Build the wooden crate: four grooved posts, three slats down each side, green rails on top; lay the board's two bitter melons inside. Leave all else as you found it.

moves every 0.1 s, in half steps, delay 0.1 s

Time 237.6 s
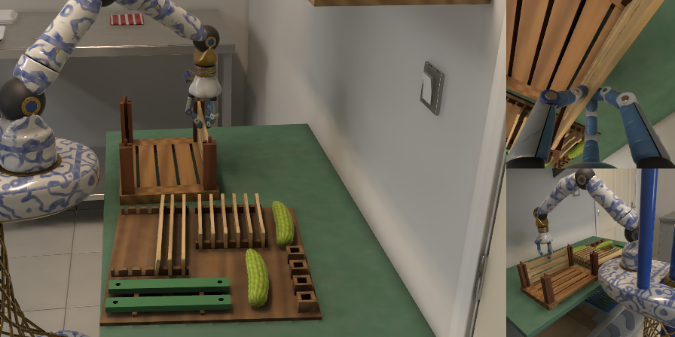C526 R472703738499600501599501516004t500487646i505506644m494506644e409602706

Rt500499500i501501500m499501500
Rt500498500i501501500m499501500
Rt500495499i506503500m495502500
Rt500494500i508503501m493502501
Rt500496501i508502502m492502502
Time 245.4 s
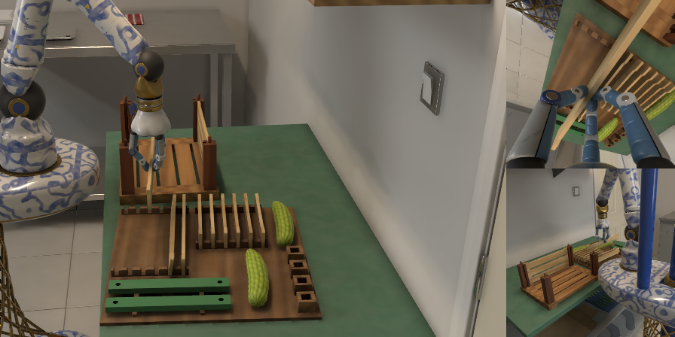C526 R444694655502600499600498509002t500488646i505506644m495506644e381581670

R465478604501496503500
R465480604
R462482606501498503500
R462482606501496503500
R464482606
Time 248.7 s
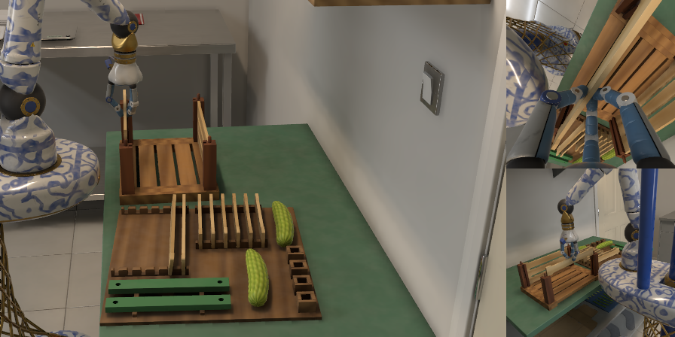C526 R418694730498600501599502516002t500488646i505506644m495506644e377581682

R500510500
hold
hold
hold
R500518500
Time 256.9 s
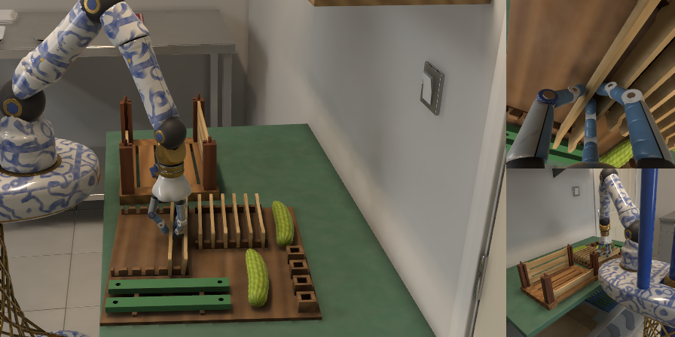C526 R459729634501600499600499507013t500485646i513507646m488508646e420601660

Rt500518489i477487484m522486484
Rt500523487i474484480m526484480
R500498500t500523486i479486483m521486483
R500496500t500522487
R500484500
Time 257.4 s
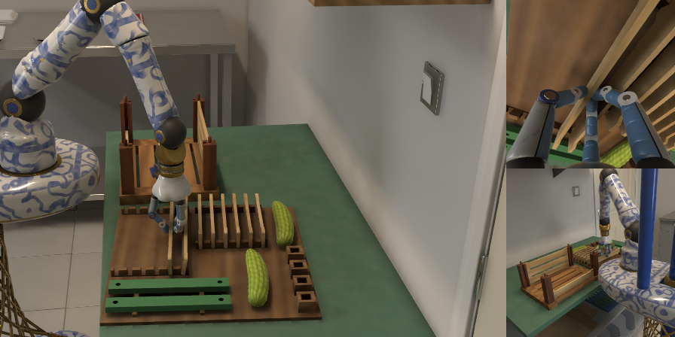C526 R459729633501600499600499507002t500487645i505505642m495505642e419600660

R500466500
R499448504
R496434513
R490434526
R483440541499498502500
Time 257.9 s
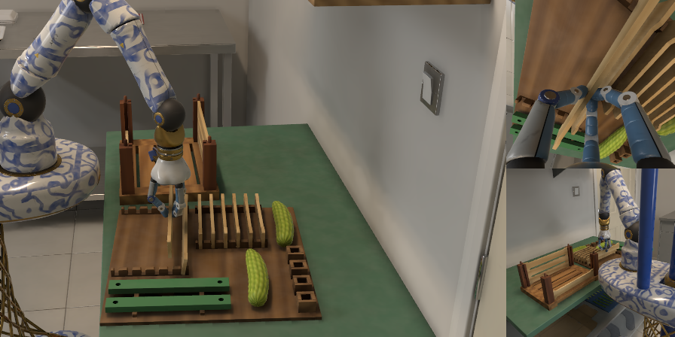C526 R458717635502600499600499507002t500487645i505505642m495505642e413595663

R476452555
R472460569
R467464578502498501500
R464464587502496501500
R463462591
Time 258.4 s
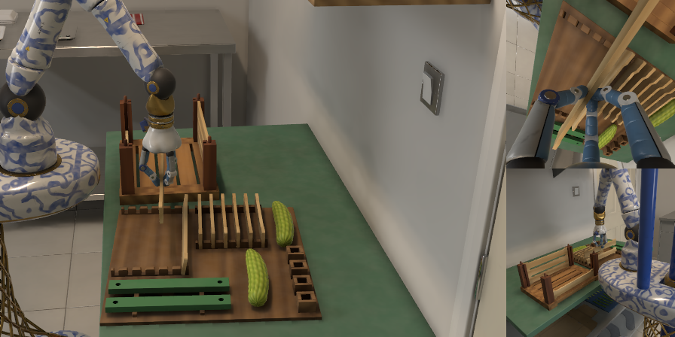C526 R451705653501600500600499508002t500487645i505505642m495505642e398586671

R460462592499498502500
R460460592
R460460592501498503500
R462460593501496503500
R462462593
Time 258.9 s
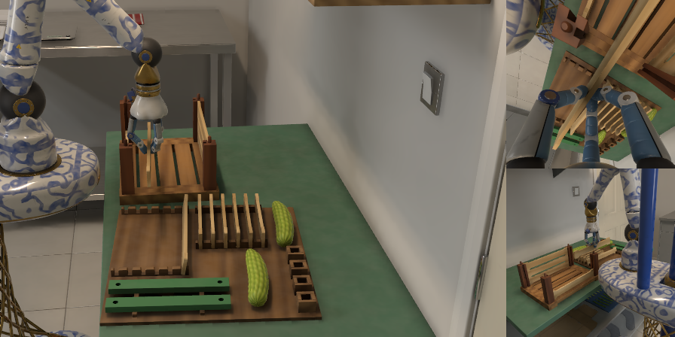C526 R439694680501600499599499511002t500487645i505505642m495505642e376580673

R461462595502498501500
R461462595502498501500
R461460595
R462462593501498503500
R462462593501496503500
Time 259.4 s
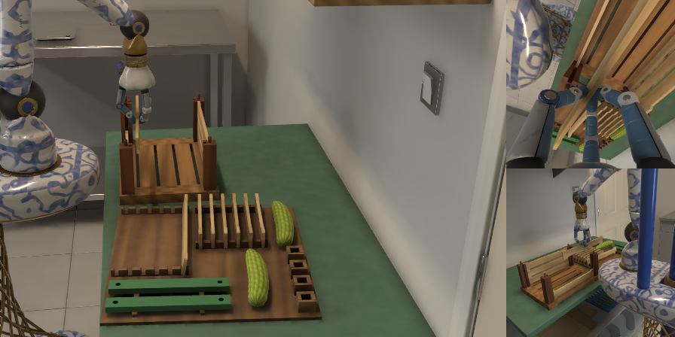C526 R429684705501600499599499513002t500487645i505505642m495505642e368579672

R464466587
R469470578
R472476569502498501500
R477494560
R480518548
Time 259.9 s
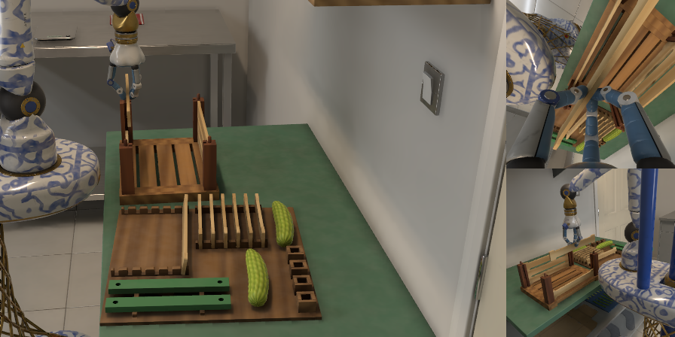C526 R421677725501600499599499515002t500487645i506505642m495505642e368579675

R487532536
R492538518502498501500
R496530505
R498514499
R500502500
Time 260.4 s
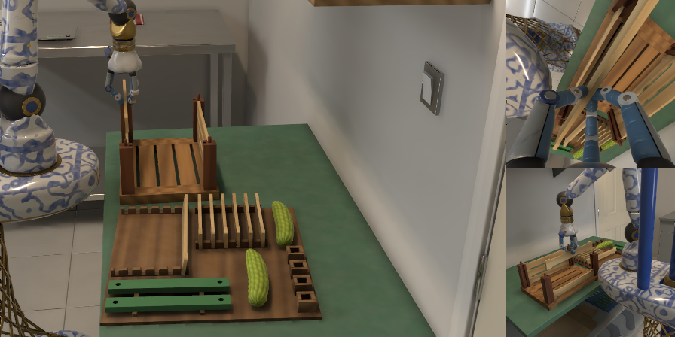C526 R418685730500600500599500515002t500487645i505505642m495505642e372580679

hold
hold
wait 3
R497512501501502503500
R494522500503504503500
R496526501
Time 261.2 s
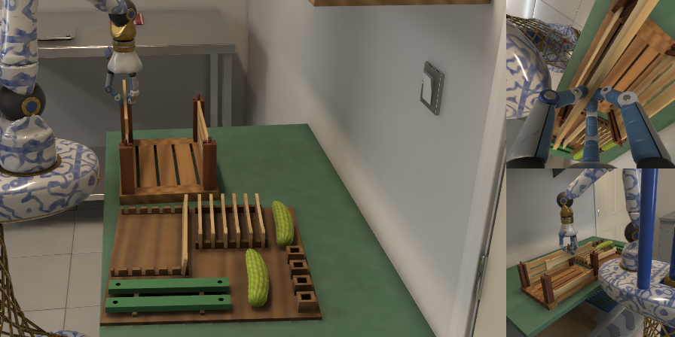C526 R418687730499600500599501515002t500487645i505505642m495505642e373580679

R498524499
R500520500
R500514500
R500510500
R500512500
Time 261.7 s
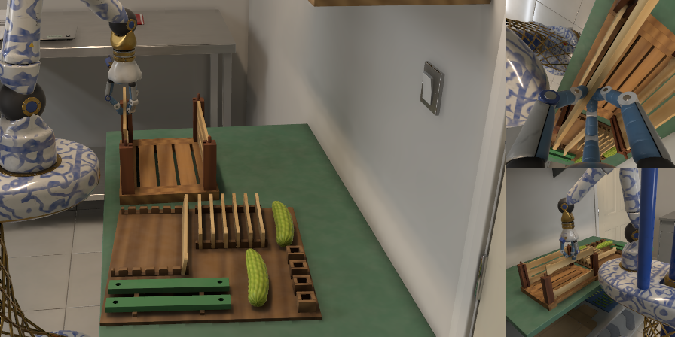C526 R418692730499600501599501514002t500487645i505505642m495505642e375581681

R500516500
R500516500
R500510500
hold
hold
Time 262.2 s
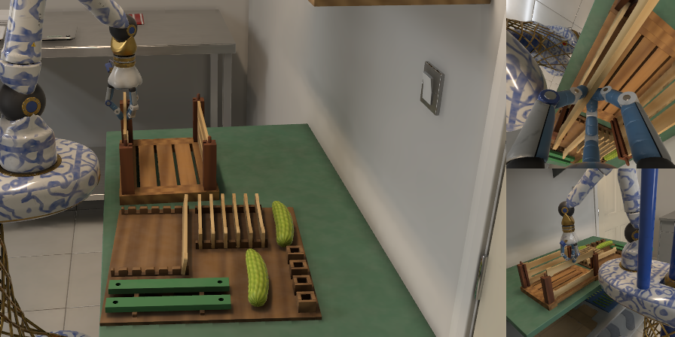C526 R418695730499600501599501514002t500487645i505505642m495505642e377581683

hold
R500520500
R500544500
R500562500
R498566499
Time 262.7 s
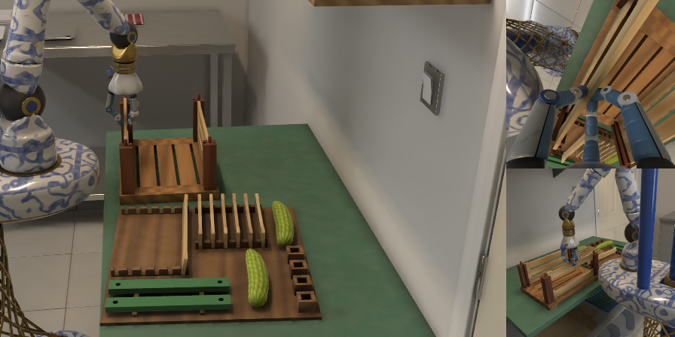C526 R418702730499600501599501514002t500487645i505505642m495505642e380582685

R498556499
R498544499
R500530500
R500518500
R501508498
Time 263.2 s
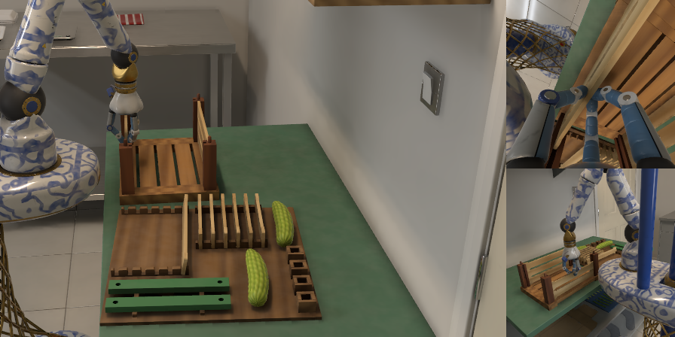C526 R418714730499600501599501514002t500487645i505505642m495506642e388586693

hold
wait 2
Rt500516491i484489488m515489488
Rt500506497i494496496m506496496
Rt500499500i501500500m499500500
Rt500499500i501501500m499501500
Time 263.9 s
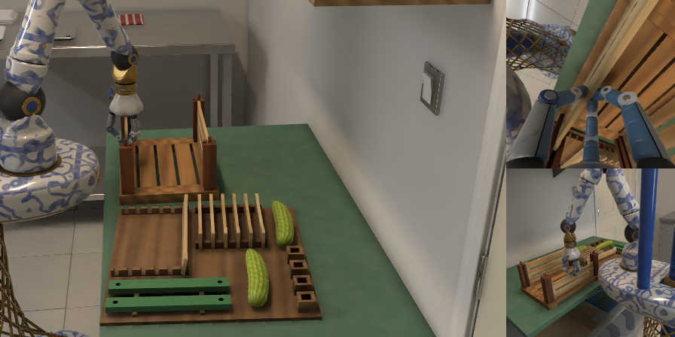C526 R418715730499600501599501514003t500487645i506506642m495506642e389586694

Rt500499500i501501500m499501500
Rt500498500i501501500m499501500
Rt500497500i502501500m498501500
hold
Rt500500499
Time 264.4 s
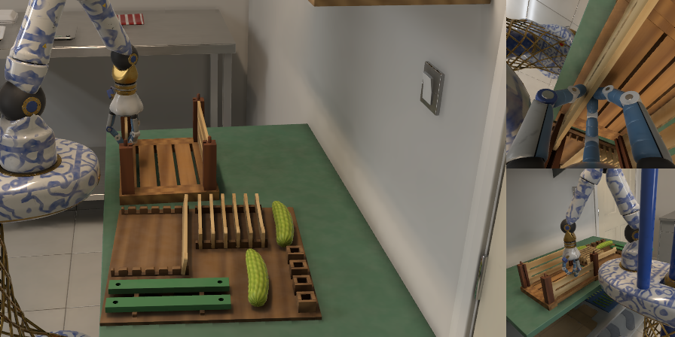C526 R418715730499600501599501514010t500483645i509508643m492508643e389586694

Rt500501500i502500500m498500500
R500496500t500499501i505501502m494501502
R500478500t500497502i507502503m493502503
R500456500t500497501m494502503
R500432500i504502502m496501502
R500416500t500499500i503501501m497501501
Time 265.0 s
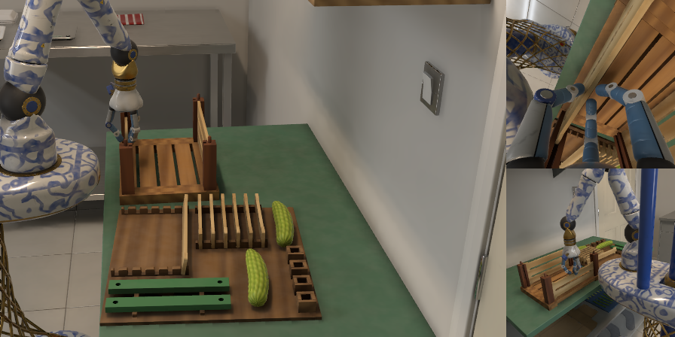C526 R418708730499600501599500514021t500480646i516510646m485510646e383583688

R501406496t500499500
R506402489
R516408469m499500500
R527422448
R538456428499502502500
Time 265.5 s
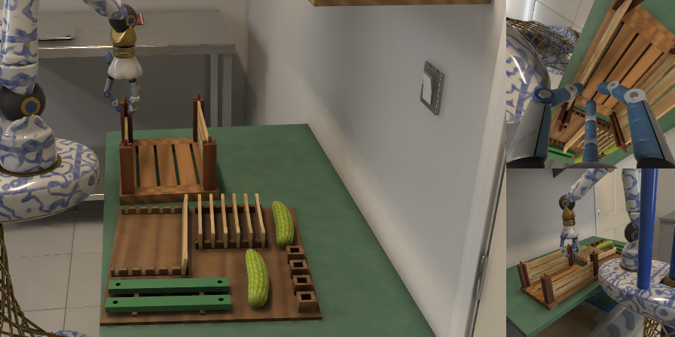C526 R420684725500600502599500514025t500479646i518510646m482510646e369579675

R544488415
R545514411497502501500
R545530411496502499500
R545538411
R543540411498502499500
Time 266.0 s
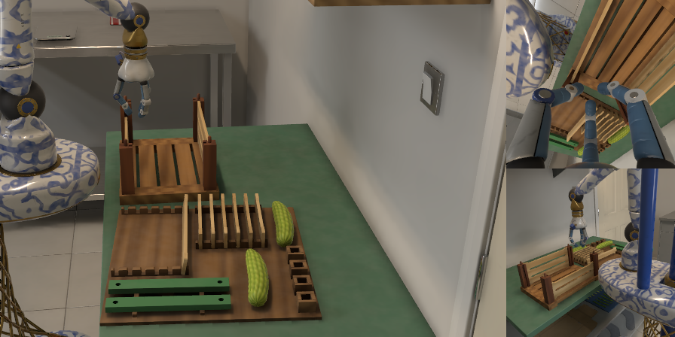C526 R431685703499600502599501512025t500479646i518510646m482510646e370579673

R544542409498504499500
R544542409
R544542409
R546542410499502497500
R545542411
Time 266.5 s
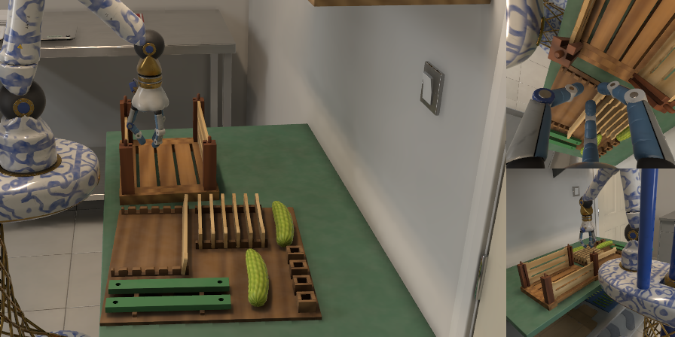C526 R442694681499600502599501510025t500479646i518510646m482510646e380581674

R546542410498502499500
R544542409496502499500e570524499
R544542409
R543542411499502497500
R545542411
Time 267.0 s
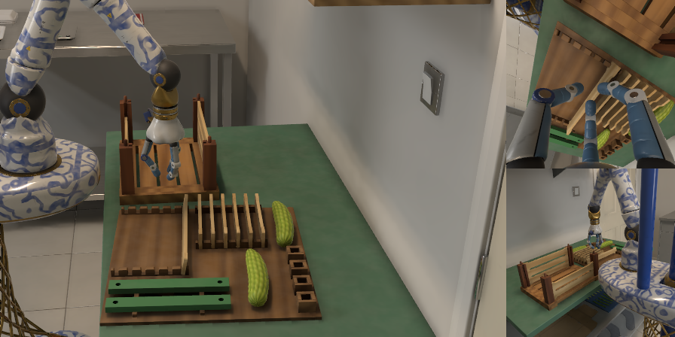C526 R453705658499600501600501509025t500479646i518510646m482510646e398586673

R541540417499502497500
R536536427
R529526442498502499500
R520518458498502499500
R509512478
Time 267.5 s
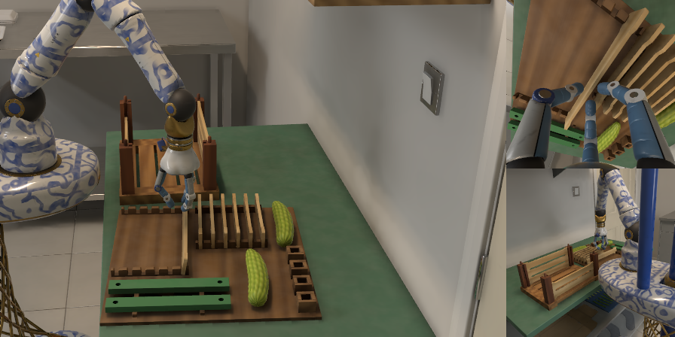C526 R464715637499600501600501507025t500479646i518510646m482510646e413595665

hold
R500500500
hold
hold
hold
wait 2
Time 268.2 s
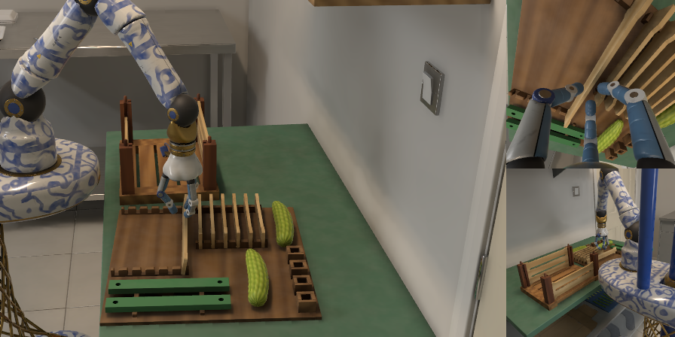C526 R465716634500600500600500507025t500479646i518510646m482510646e415597664

R505518497
R511534497501498498500
R511540497
R506538500
R502534501
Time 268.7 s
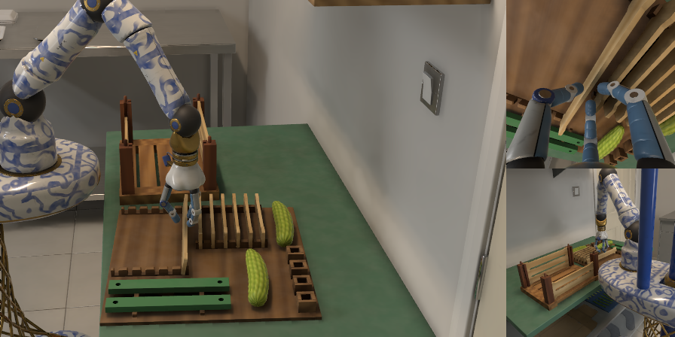C526 R467724634500600500600500507025t500479646i518510646m482510646e420601662

R500530500
R498522499
R496516501
R496508499
R498502499
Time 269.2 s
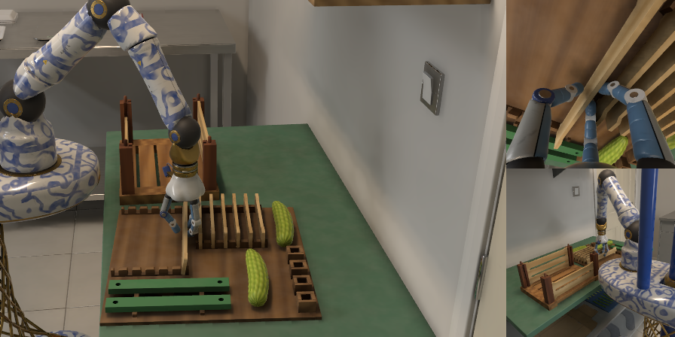C526 R466729634501600500600499508025t500479646i518510646m482510646e423604660

hold
hold
Rt500505500i495497500m504497500
Rt500511500i491495500m509495500
Rt500506498i493496497m507496497
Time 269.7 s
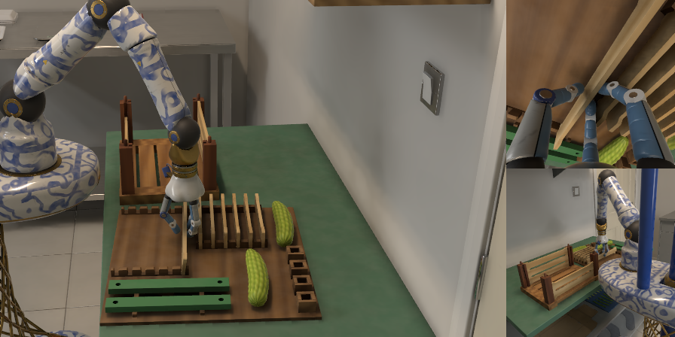C526 R466729634501600500600499507021t500482646i516509647m484509647e423604660

Rt500501500i499499500m501500500
Ri501500500m503498500
Rt500508497i493495497m507495497
Rt500518491i480488487m520488487
Rt500525485i472483477m527484477
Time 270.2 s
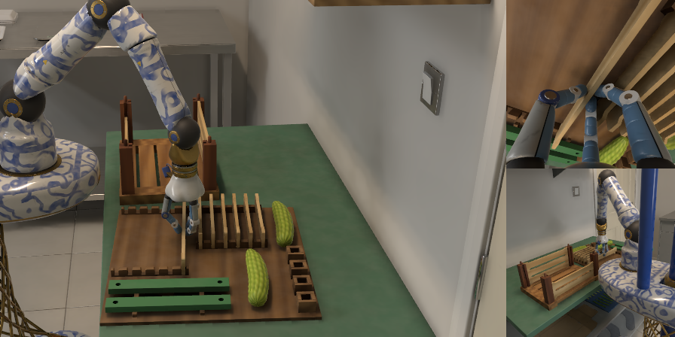C526 R466729634501600500600499507004t500487646i507506644m494506644e423604660

R500498500t500524485i478484481m521485481
R500496500t500524485i477485481m522485481
R500484500
R500466500
R496454505
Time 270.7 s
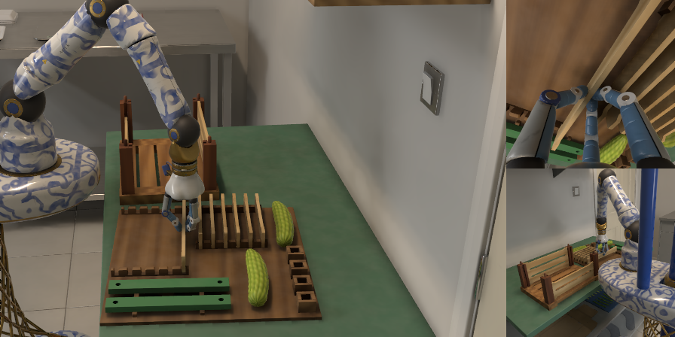C526 R466726634501600500600499507002t500488646i505506643m495506643e421602661

R491452514
R487460527
R481466540
R472468554500498500500
R462462572
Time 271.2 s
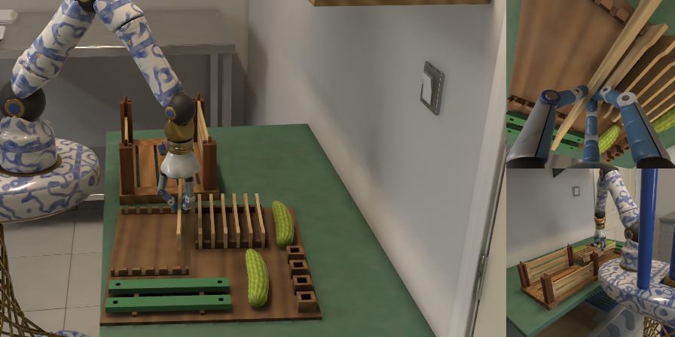C526 R462715643501600500600499508002t500488646i505506643m495506643e411594667

R456458585499498502500
R455456589499498502500
R455456589499498502500
R455456589499496502500
R454456592
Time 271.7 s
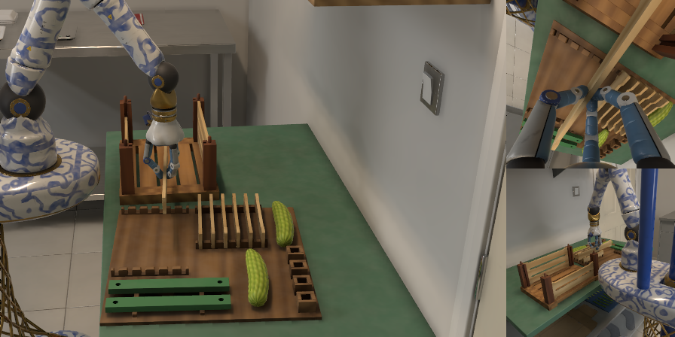C526 R451705664501600499600499510002t500488646i505506643m495506643e396586674

R454456590501498503500
R453456590501498503500
R454456590
R454456590502498501500
R456456591
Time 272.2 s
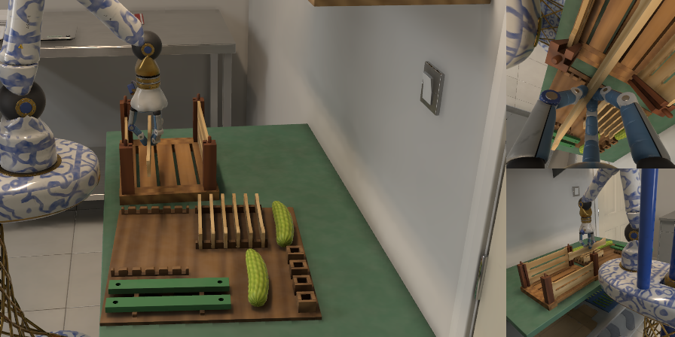C526 R438692690501600499599499512002t500488646i505506643m495506643e375580674

R454456590501498503500
R456456591501496503500
R457456589
R458458587501498503500
R460464580501498503500
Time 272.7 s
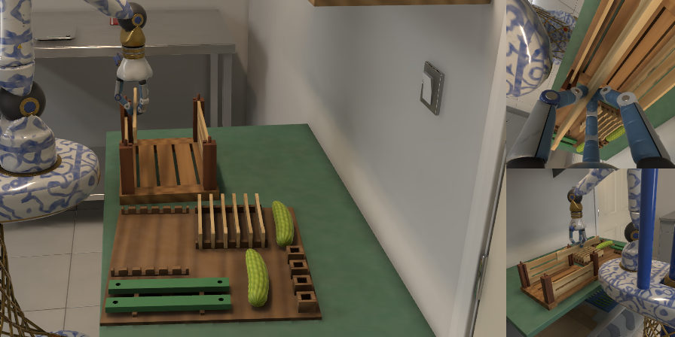C526 R426681714501600499599499514002t500488646i505506643m495506643e368579673

R467472569
R474488557502498501500
R476512549
R482530536
R490538520
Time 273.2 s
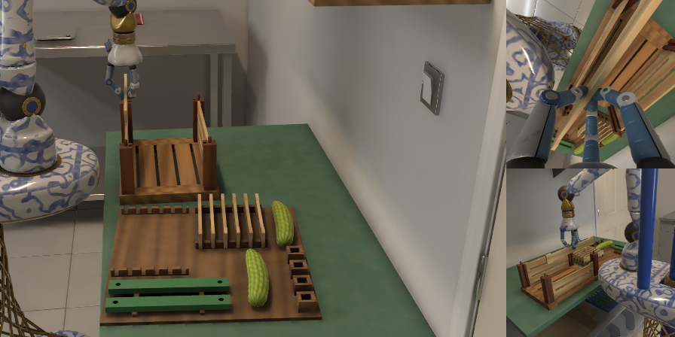C526 R419681729501600500599500515002t500488646i505506643m495506643e370580677

R496530507
R500514500
hold
R500500500
hold
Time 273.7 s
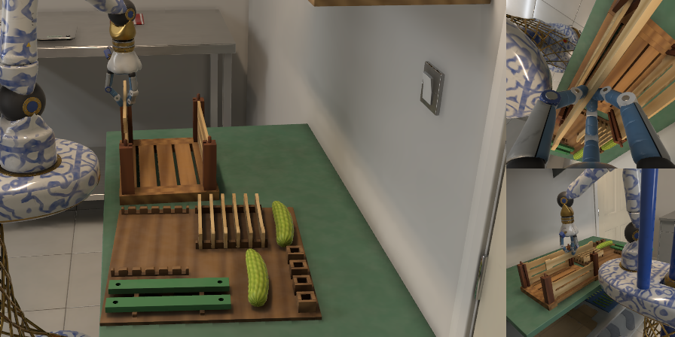C526 R418685730500600500599500515002t500488646i505506643m495506643e372580678

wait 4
R498510499501498503500
R497522501503498503500
R499526502
R500524500502500501500
R498518499
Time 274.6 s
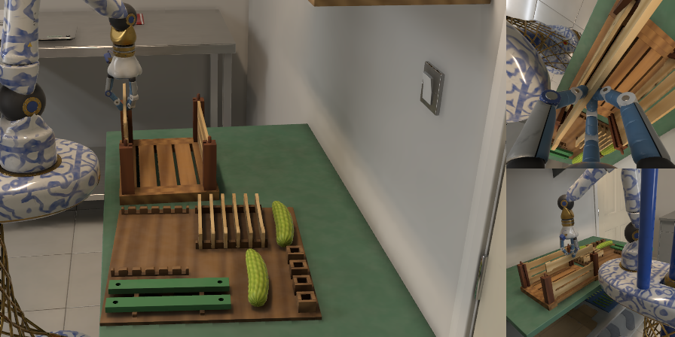C526 R418689730499600501599501516002t500488646i505506643m495506643e373580680

R498514499
R500512500
R500512500
R500514500
R500518500
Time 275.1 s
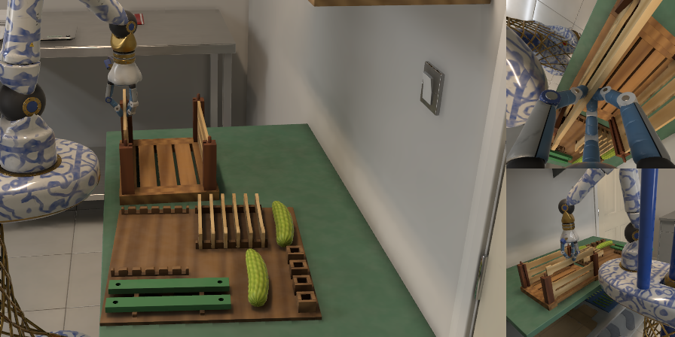C526 R418693730499600502599501516002t500488646i505506643m495506643e376581682

R500512500
hold
hold
R500514500
R500530500
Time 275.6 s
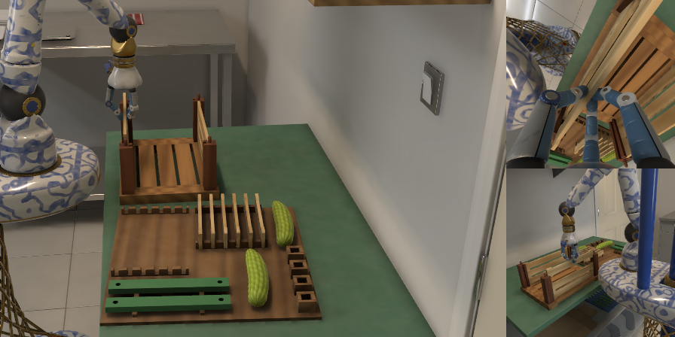C526 R418696730499600502599501516002t500488646i505506643m495506643e377581683

R500532500
R500526500
R498520499
R500514500
hold
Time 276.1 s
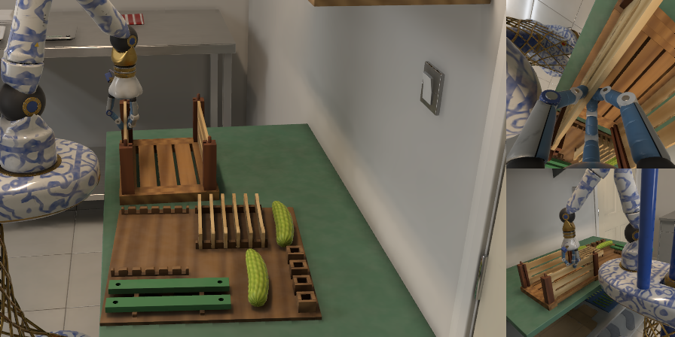C526 R418703730499600502599501516002t500488646i505506643m495506643e381583687

hold
hold
Rt500512494i488492492m512492492
Rt500499500i499500500m501500500
Ri501500500m499500500
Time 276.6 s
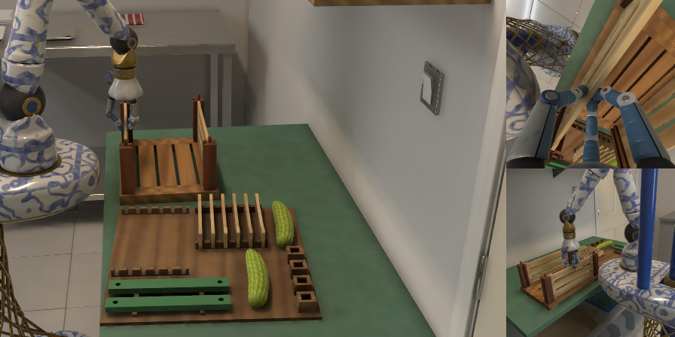C526 R418704730499600502599501516003t500487646i505506644m495506643e381583687

Rt500499500i501501500m499501500
Rt500499499i501501499m499501499
Rt500498499i502501499m498501499
Rt500494500i507502501m494502501
Ri509503502m492502502
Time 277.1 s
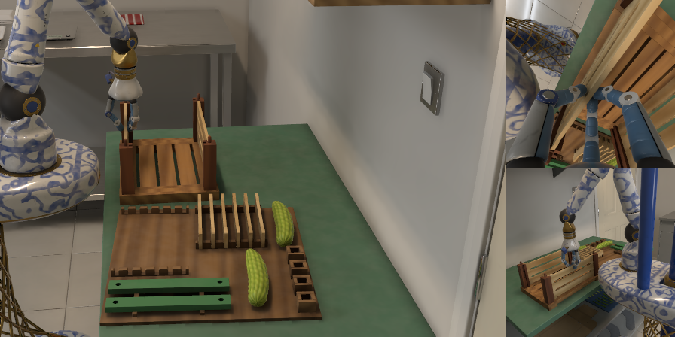C526 R418704730499600502599501516010t500484645i508508643m492508643e381583687

Rt500497501m492502503
Ri505501502
R500490500m497501501
R500470500i502500501
R501452496t500499500m498501500
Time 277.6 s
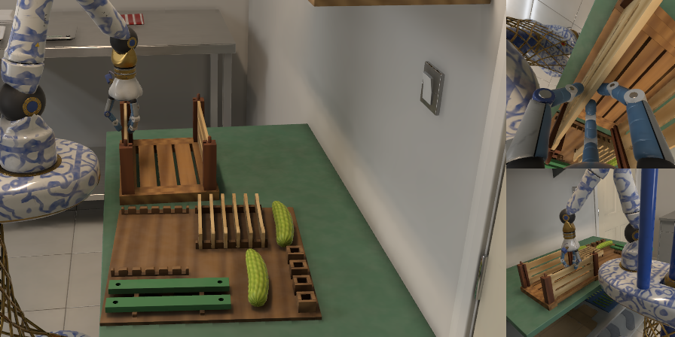C526 R418703730499600502599501516024t500480646i517510646m483510646e381582687

R504442493
R512448483
R525462468
R533482456498502499500
R537502449
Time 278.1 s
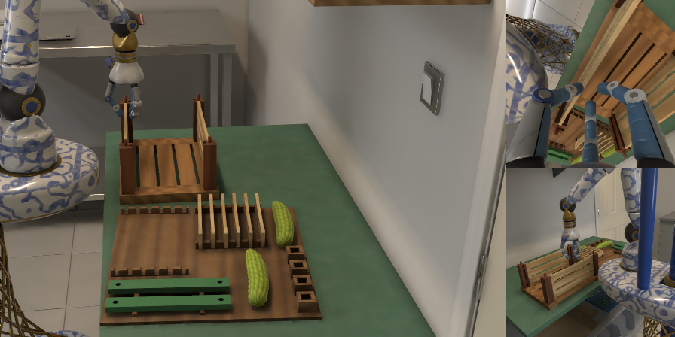C526 R421690725499600502599501516026t500479646i518510646m482511646e374580679

R542516442497502501500
R549524432500502500500
R553528425500504500500
R555528421
R557528419498502499500
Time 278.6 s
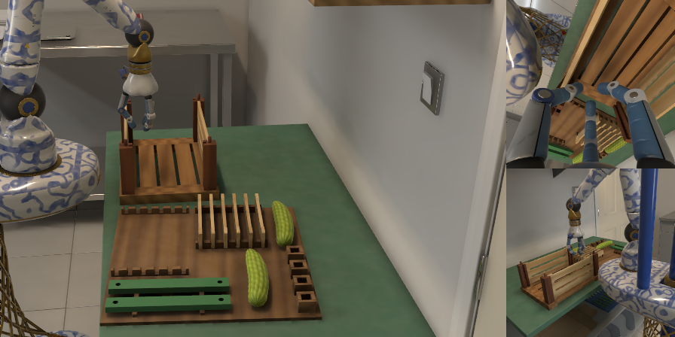C526 R434695707498600502599501514026t500479646i518510646m482511646e380581679

R557528419499502497500
R556528421499504497500
R555528421
R557528419497502497500e553516504
R556528421497502497500
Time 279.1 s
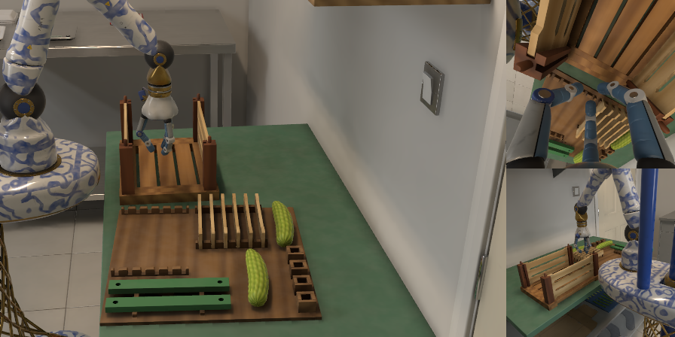C526 R449703686499600502599501511026t500479646i518510646m482511646e393584679

R556528423499502497500
R556528421498504499500
R556528421
R556528423499502497500
R553528427499502497500
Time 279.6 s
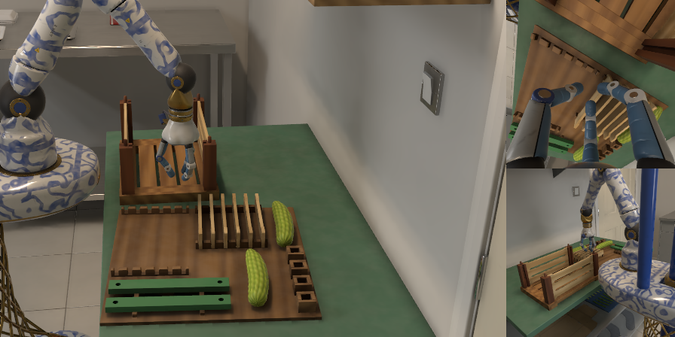C526 R464710665499600501600501509026t500479646i518510646m482511646e409592674

R546524433499502497500
R538520445
R530514459499502497500
R519508474
R508504488
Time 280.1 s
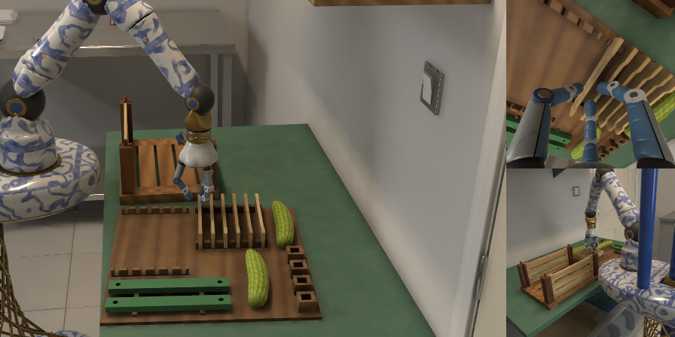C526 R474716649500600500600500507026t500479646i518510646m482511646e418598669

hold
hold
hold
hold
hold
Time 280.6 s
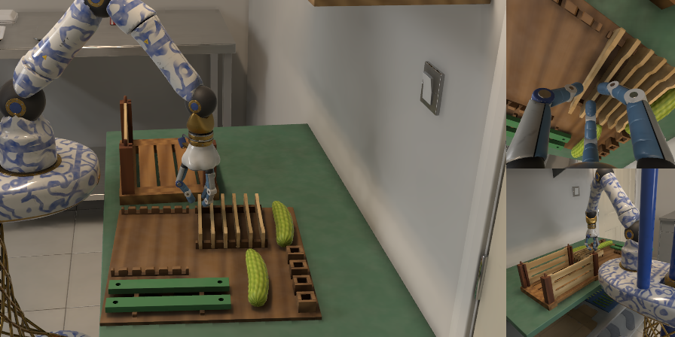C526 R475716649500600500600500507026t500479646i518510646m482511646e418599669

hold
R500516500
R501534498
R503540499
R502538501
R500534500
